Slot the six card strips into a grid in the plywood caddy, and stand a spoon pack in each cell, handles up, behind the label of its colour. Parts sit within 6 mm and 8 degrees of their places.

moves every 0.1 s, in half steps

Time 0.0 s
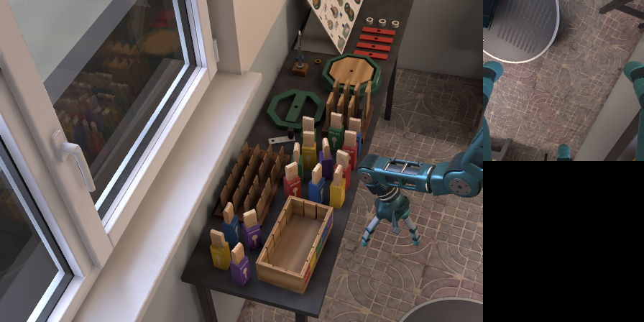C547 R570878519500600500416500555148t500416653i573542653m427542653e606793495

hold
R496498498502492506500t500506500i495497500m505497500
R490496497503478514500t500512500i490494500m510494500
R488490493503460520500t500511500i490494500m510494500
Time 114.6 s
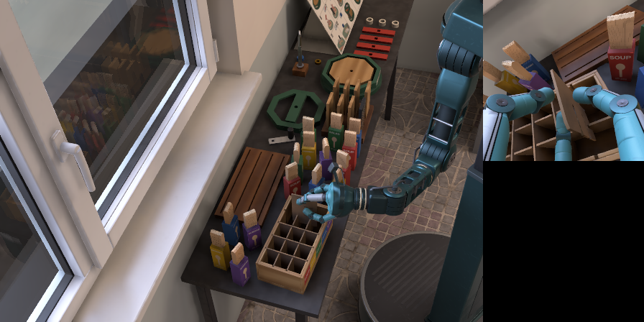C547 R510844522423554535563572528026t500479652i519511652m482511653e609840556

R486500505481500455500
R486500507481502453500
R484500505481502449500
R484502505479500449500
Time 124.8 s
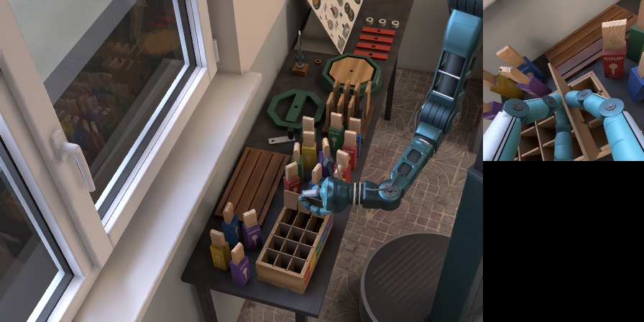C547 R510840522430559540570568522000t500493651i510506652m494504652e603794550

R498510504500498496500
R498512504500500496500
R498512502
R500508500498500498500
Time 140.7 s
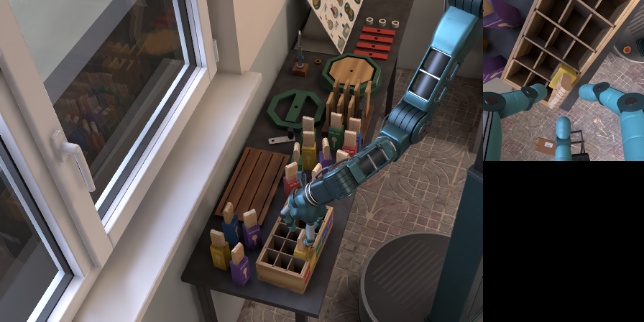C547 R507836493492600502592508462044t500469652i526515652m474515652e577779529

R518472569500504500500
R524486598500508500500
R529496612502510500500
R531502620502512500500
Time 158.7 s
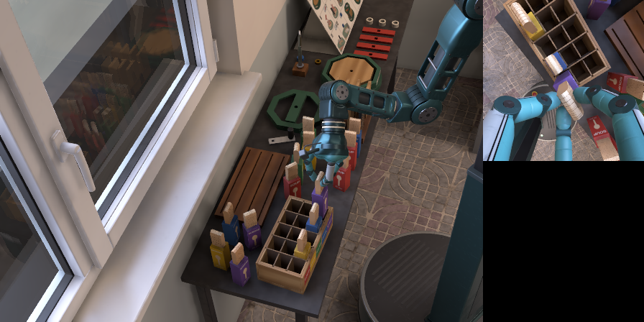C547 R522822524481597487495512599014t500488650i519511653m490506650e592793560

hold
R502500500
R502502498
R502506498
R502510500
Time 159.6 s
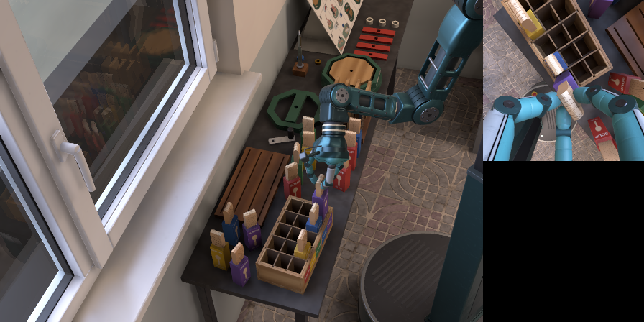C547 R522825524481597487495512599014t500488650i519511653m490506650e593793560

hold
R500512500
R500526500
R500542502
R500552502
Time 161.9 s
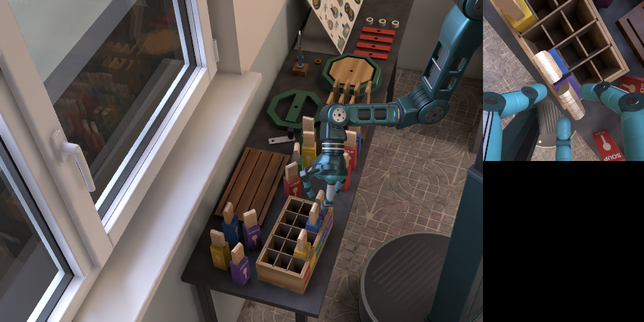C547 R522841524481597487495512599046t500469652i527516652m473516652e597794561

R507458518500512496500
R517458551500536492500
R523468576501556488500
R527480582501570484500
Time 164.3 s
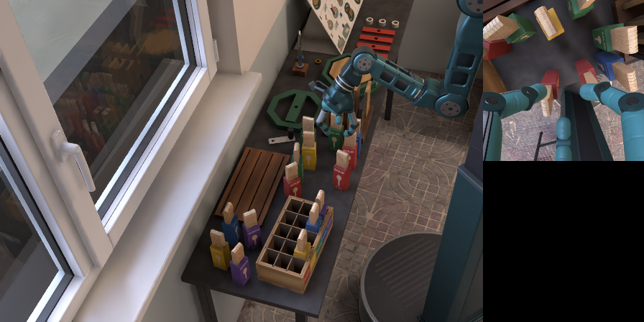C547 R540830582500600500596500528046t500469652i527516652m473516652e615796567

R502500500 B500500422
B500500419
B500500417
B500500416
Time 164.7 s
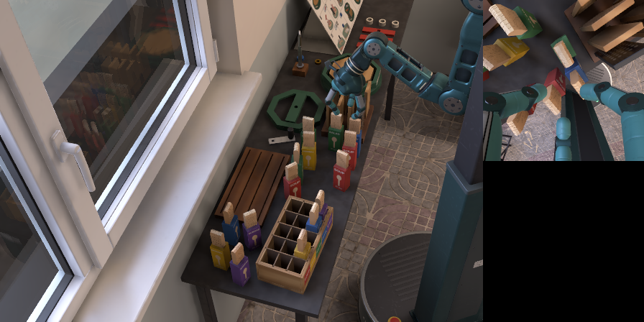C547 R550830602500600500600500505046t500469652i527516652m473516652e620796570

R500500502 B500500417
B500500419
B500500423
B500500429
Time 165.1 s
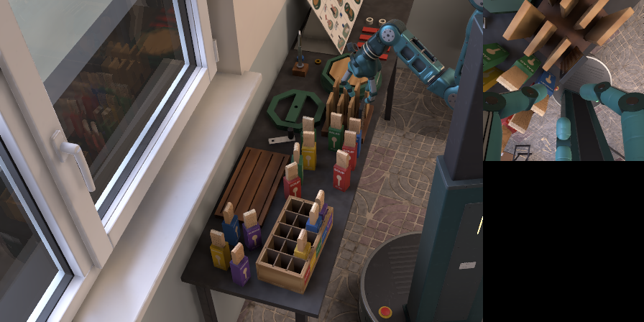C547 R565830619500600500598500482046t500469652i527516652m473516652e625796571

B500500435
B500500443
R498500498 B500500452
B500500462
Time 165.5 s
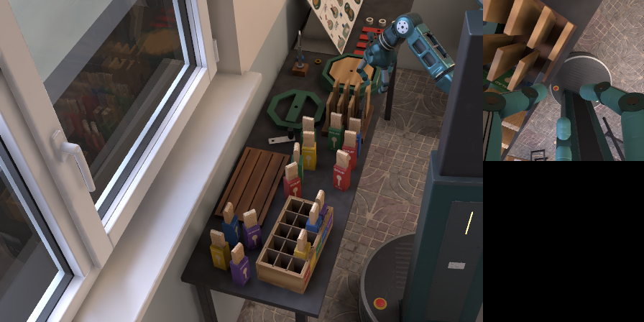C547 R576830627500600500594500467046t500469652i527516652m473516652e629796571

B500500472
B500500482
R498500500500498500500 B498500493
B491500499
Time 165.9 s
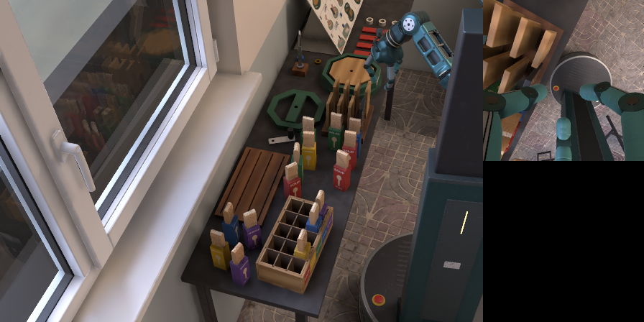C547 R582830631500600500592500460046t500469652i527516652m473516652e630796571

B479500501
B464500500
R499496490 B452500500
B443500500
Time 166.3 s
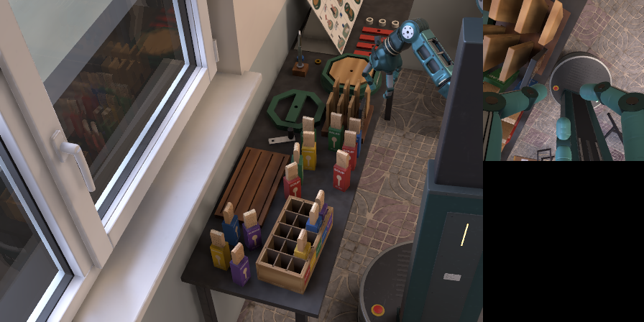C547 R579830619500600500592500461046t500469652i527516652m473516652e627796558

B438500500
B437500500
B439500500
B446500500
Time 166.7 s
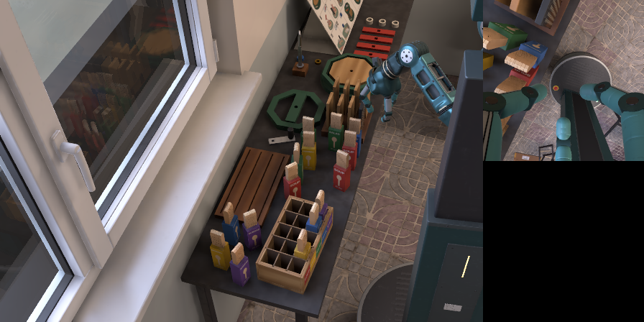C547 R573830592500600500592500461046t500469652i527516652m473516652e622796533

B456500500
B469500500
B484500500
B495500503
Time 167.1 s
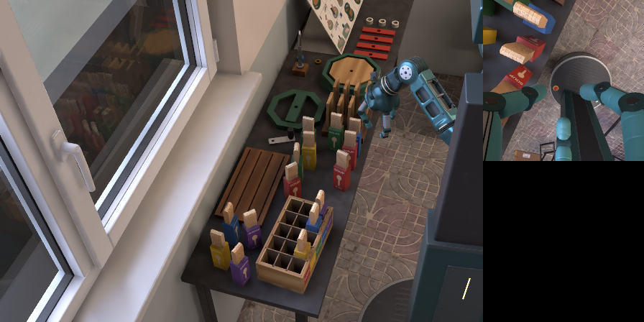C547 R570829578500600501592501461046t500469652i527516652m473516652e619796519

B500500513
B501500527
R498500500 B501500541
R496498494 B500500553
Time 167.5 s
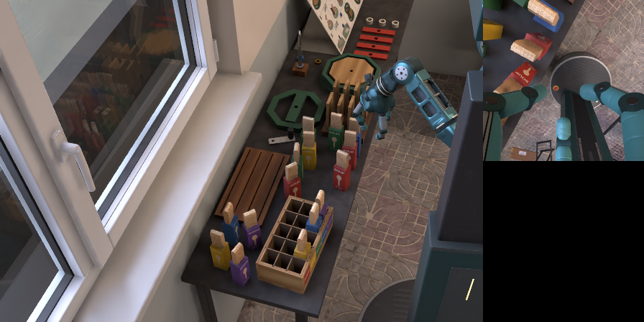C547 R565830577499600500594500467046t500469652i527516652m473516652e617796520

B500500563
B500500571
B500500575
R500502502 B500500579
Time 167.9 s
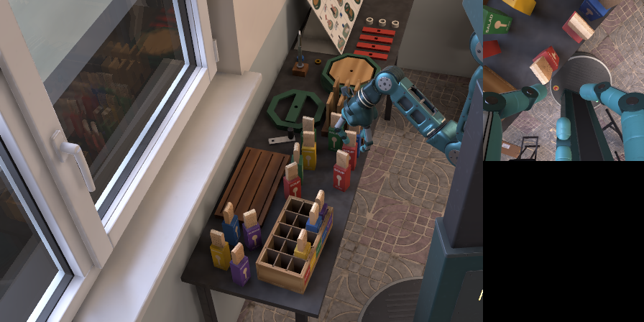C547 R550830564500600500599500486046t500469652i527516652m473516652e612796519

B500500580
B500500578
B500500574
B500500567
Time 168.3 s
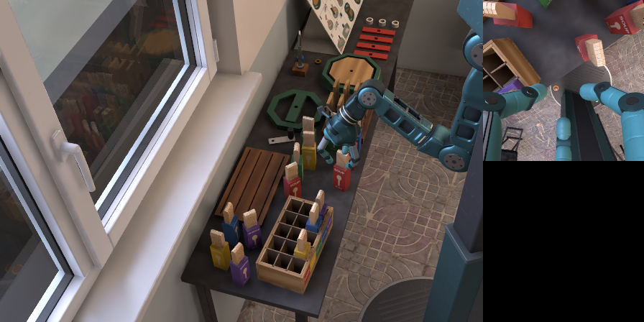C547 R537830548500600500600500508046t500469652i527516652m473516652e608796518

B500500558
B500500547
B500500535
B500500522
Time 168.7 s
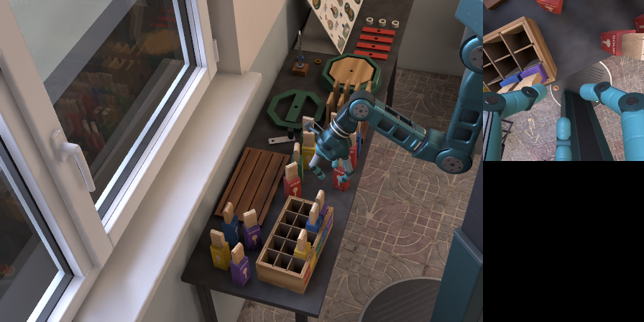C547 R530830536500600500597500523046t500469652i527516652m473516652e605796517

R502498502
hold
hold
hold
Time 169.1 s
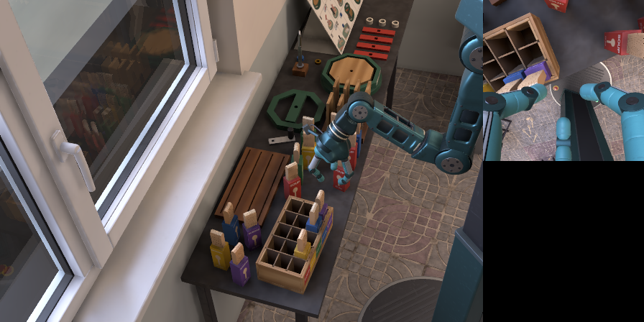C547 R530830535500600500597500524046t500469652i527516652m473516652e604796516

hold
hold
R502500504
R509504525504508504500
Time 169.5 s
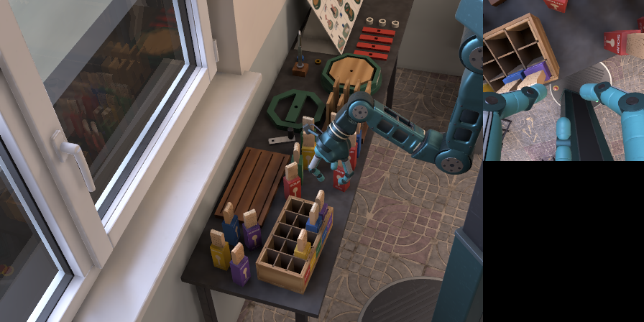C547 R530830535500600500597500524046t500469652i527516652m473516652e604796516

R519508549508516506500
R530512574513528513500
R535514590519538517500
R538516594521542519500
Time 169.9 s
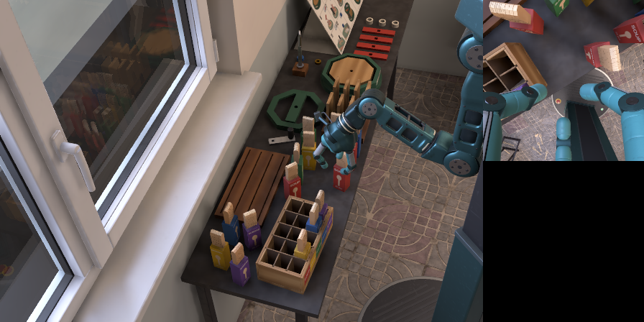C547 R535832549492599509600507506046t500469652i527516652m473516652e611796513

R535518588521538517500
R526524568515526511500
R515526545508514504500
R507516522
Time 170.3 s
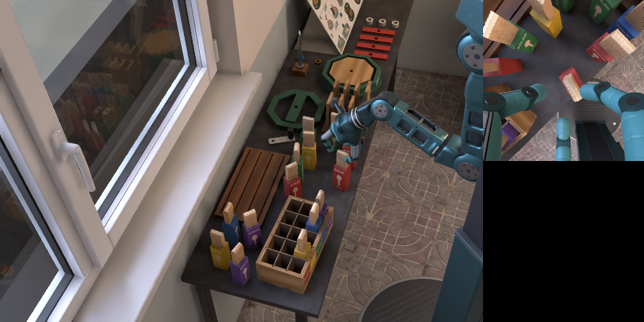C547 R540836564487597521598516488046t500469652i527516652m473516652e615796509

hold
R500500500502500500500
hold
hold
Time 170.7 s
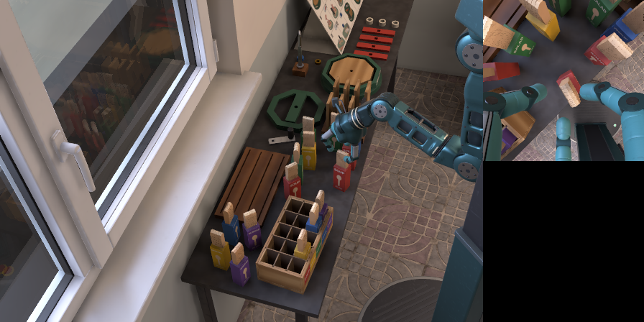C547 R541837565487597522598517487046t500469652i527516652m473516652e616796508

R500510500t500502500i498499500m502499500
R500522502t500505500i496498500m504498500
R500532502500500502500
R500534502t500505500i496498500m504498500
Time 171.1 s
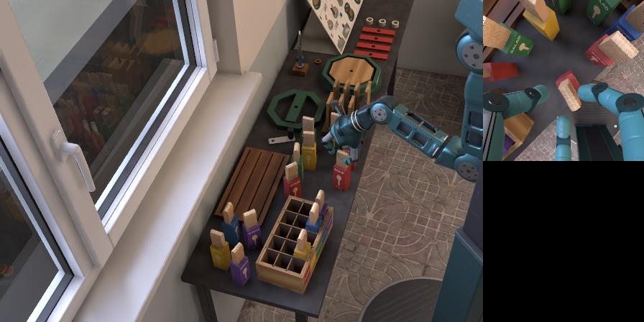C547 R541841565486597522598517487038t500473652i524514652m476514652e616796508

R500528500t500505500i496498500m504498500
R500516500t500505500i496498500m504498500
R500506500t500505500i496498500m504498500
Rt500505500i496498500m504498500
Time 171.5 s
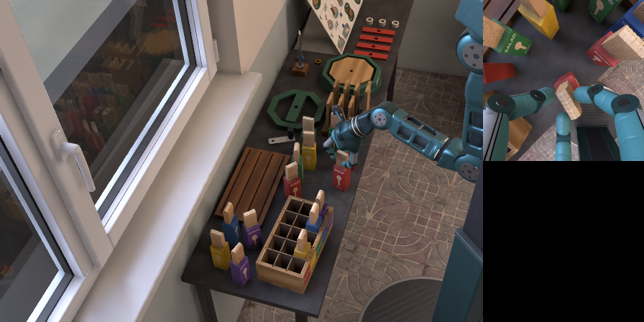C547 R541845565486597522598517487028t500479652i520511652m480512652e616796508

Rt500505500i496498500m504498500
Rt500505500i500500499m504498500
Rt500501500i501500500m504498500
Rt500499500m504498500
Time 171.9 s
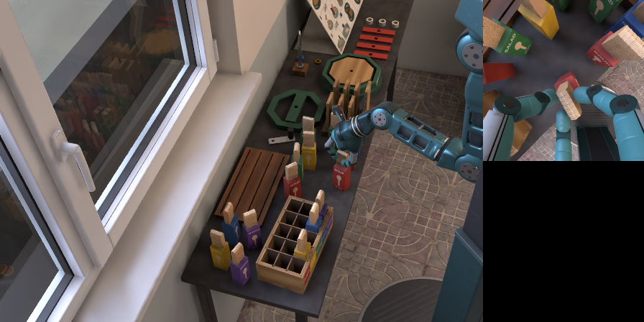C547 R541845565486597522598517487022t500483653i520511653m484509652e616796508

Rm504498500
Rm504497500
Rt500502499i498499499m501499499
Rt500507497i492495496m506496496
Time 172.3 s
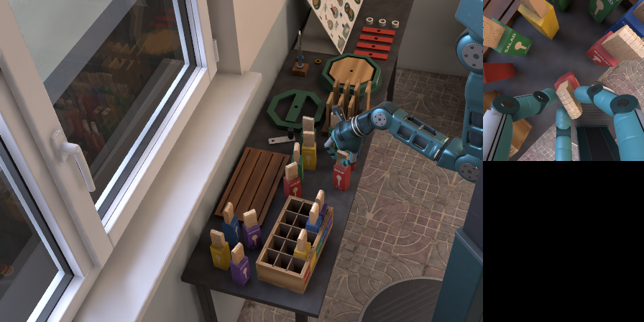C547 R541845565486597522598517487021t500482653i520512653m487507653e616796508

Rt500511495i486492493m512493492
Rt500512494i482490491m515491491
hold
hold
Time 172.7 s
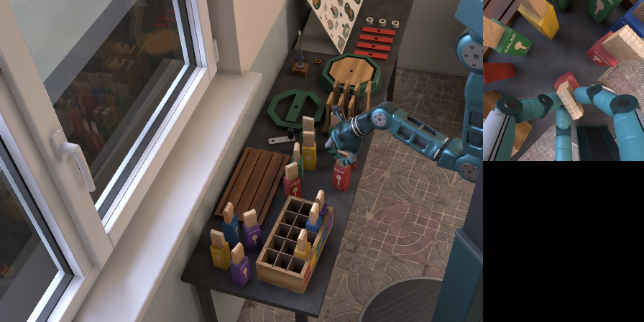C547 R541845565486597522598517487012t500489649i519511652m491505650e616796508

R498474500502498500500
R492446502500494500500t500506497
R476414503500482500500
R462396502500470500500
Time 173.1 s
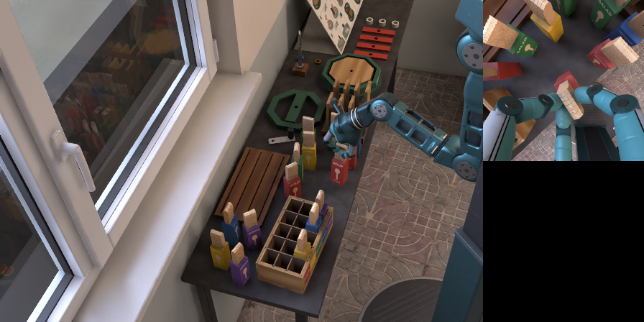C547 R539835565484596521598518493011t500490649i520511652m492505650e614796510

R446386493500458500500
R439392476500450498500
R435418442500444498500
R435448410498440500500
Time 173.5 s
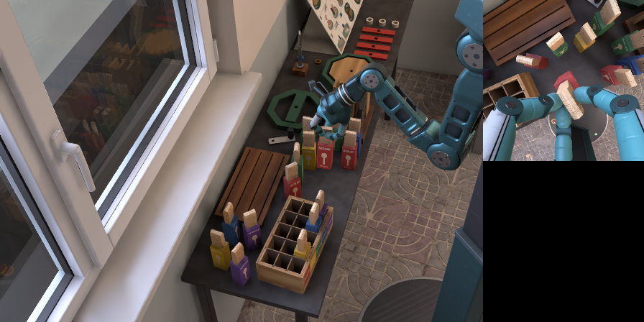C547 R527814560479596516595517526011t500490649i520511652m492505650e600796521

R439474388498436500500
R443490380498434500500
R445498378498432500500
R445500382498434500500
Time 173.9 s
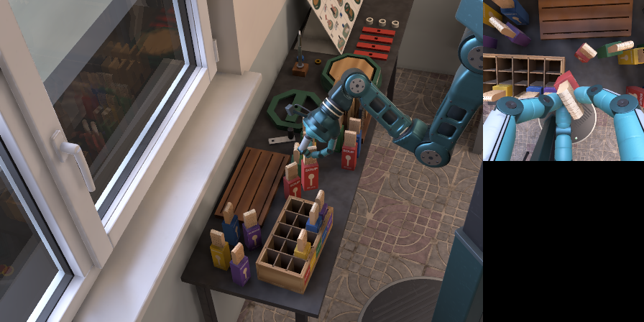C547 R514811536474597505574516566011t500490649i520511652m492505650e592795522

R445500384498434500500
R445500382498434500500
R445500380498436500500
R445500376498438500500
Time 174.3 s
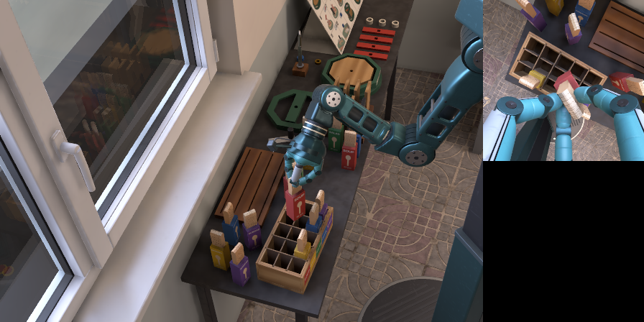C547 R503811511476597493536516592011t500490649i520511652m492505650e579791521

R447500377498444500500
R457500379498448500500
R494502397498456500500
R533504424498466500500
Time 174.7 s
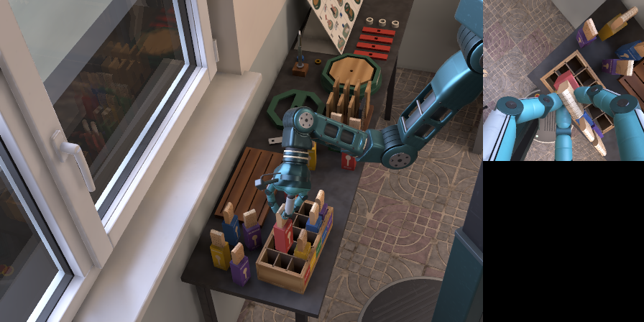C547 R496811487481597485501516599011t500490649i520511652m492505650e567786514

R545514459498480502500
R533522486498490502500
R518520499
Rm509495494
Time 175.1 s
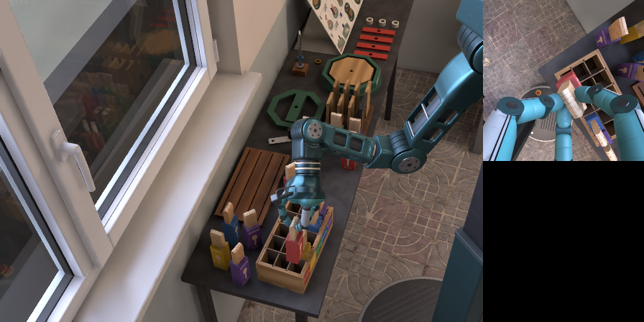C547 R503814482482597482490517598010t500491649i520512653m493504649e572788513

hold
hold
R500502498498504498500
R502504498496506496500
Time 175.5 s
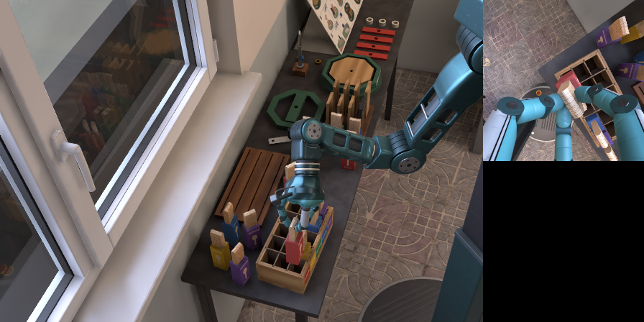C547 R502815481482597482492517598010t500491649i520512653m493504649e572788513

R502512500498506496500
R500520500
R500528500
R500526500
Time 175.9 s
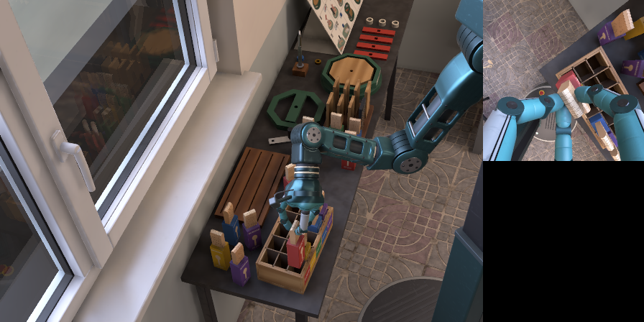C547 R503818481483597481495518598010t500491649i520512653m493504649e573789513

R502520500
R500512500
R500506500
hold
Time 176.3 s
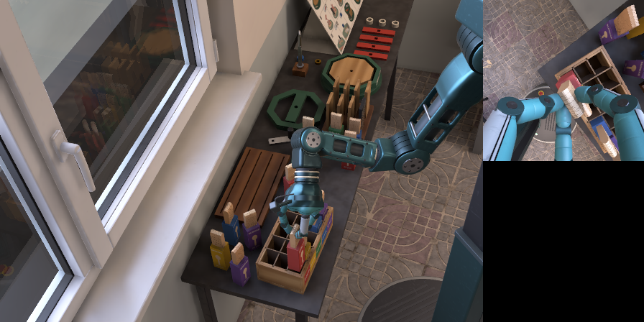C547 R503822481483597481495518598010t500491649i520512653m493504649e574789513

hold
R500502500
R502504502
R502506502
R500508500
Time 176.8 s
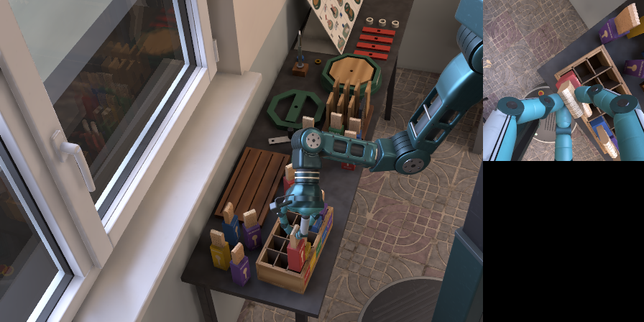C547 R503823481483597481495518598010t500491649i520512653m493504649e574790513

R500510500
R500510500
R500506500
hold
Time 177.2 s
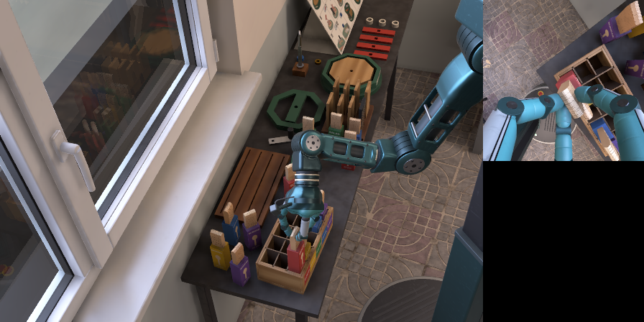C547 R503824481483597481495518598010t500491649i520512653m493504649e575790513

hold
R500512500
R502526500
R502542500
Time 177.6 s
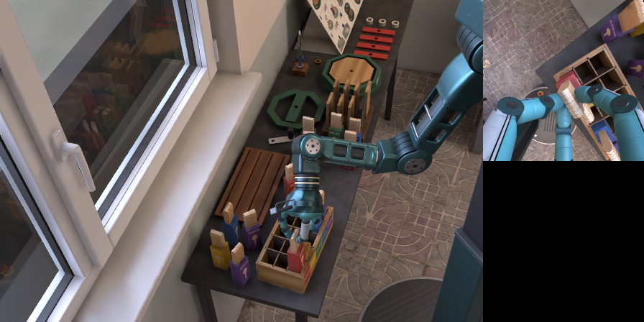C547 R503828481483597481494518598010t500491649i520512653m493504649e575790513

R502552500
R502558500
R500554500
R500540500
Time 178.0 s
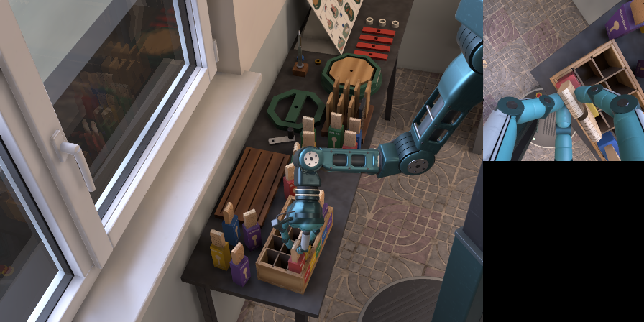C547 R503840481484597481495518598010t500491649i520512653m493504649e577791513

R500524502
R500510502
R500502500
hold
R502500500
hold
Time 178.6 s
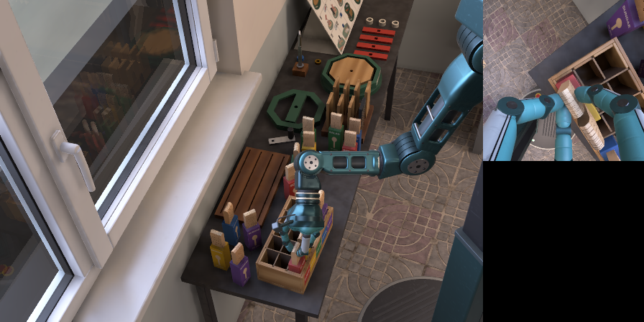C547 R503842481483597481494518598010t500491649i520512653m493504649e578791513

Rt500500499i486492493m504498497
R500496500498500500500t500492502i493496497m494503501
R500490500t500487503i499499499m488507503
R500486500t500487504i499500500m487508504
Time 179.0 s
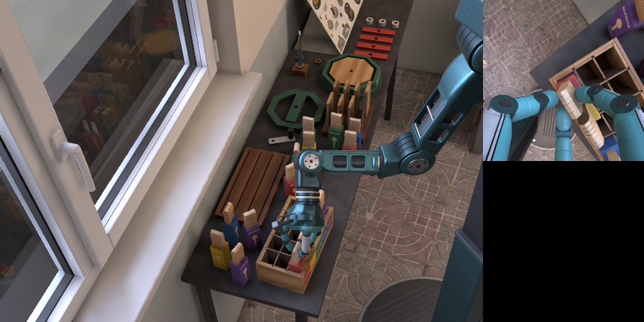C547 R503841481483597480494519598022t500482651i520511653m486508651e578791513

R500482500t500490503m488507503
R500482500t500496501m495503501
R500488500t500499500m499500500
Rt500501500
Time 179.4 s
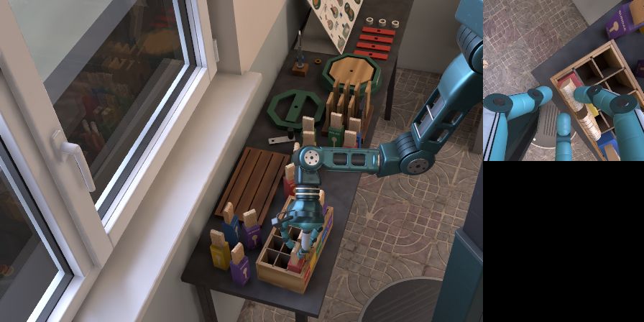C547 R503838481483597480494519598030t500476653i520511653m479512652e577791513

Rt500501500
Rt500501500
R500496500500502500500t500498500i503502500m498501500
R500472502500504500500t500493500i507504500m494503500
R501450512502506500500t500493500
R501448552502512498500
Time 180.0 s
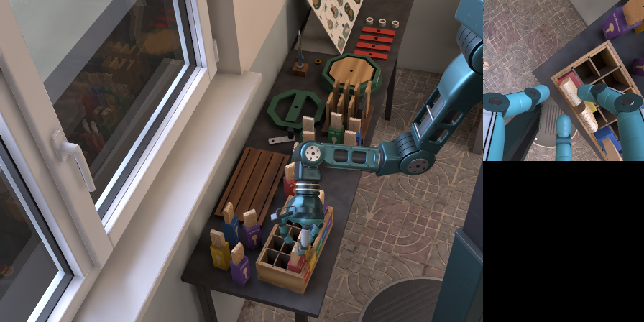C547 R503832482483597481497518598041t500471653i525514653m475514652e577791514

R504464596502518496500
R505482624502524496500
R504494632504526496500
R504500636504530494500
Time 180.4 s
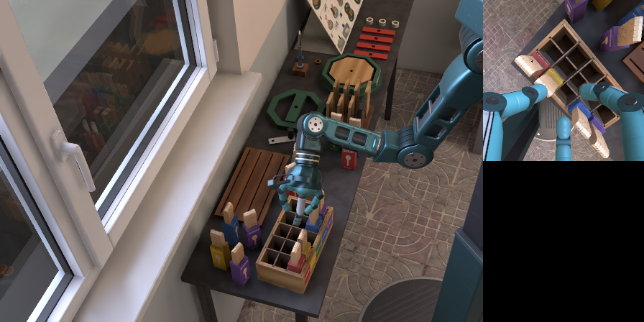C547 R504827505482597485513517598045t500469653i527515653m474515652e579791520

R504500636504532494500
R504500634506534494500
R504500634506534494500
R504500636506534494500
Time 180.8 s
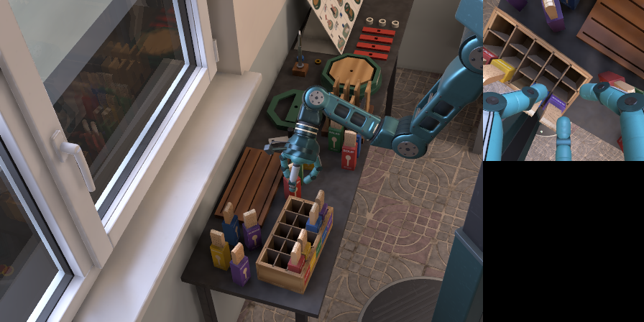C547 R504827534483598492536513592045t500469653i527515653m474515652e579790528

R504500636506532494500
R502500634506530494500
R502504632504528494500
R503514624504524496500
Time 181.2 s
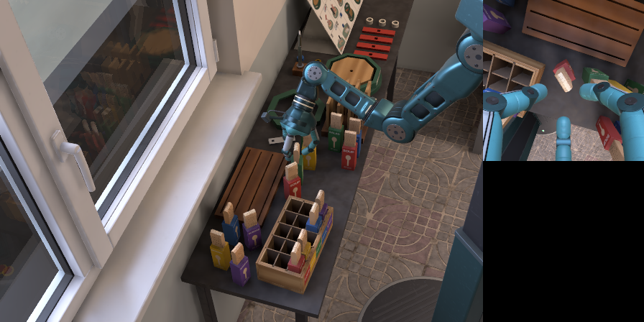C547 R505828562487599498556509583045t500469653i527515653m474515652e575786539

R504526606504520498500
R502540564504512498500
R501546524502506498500
R500532502502502500500
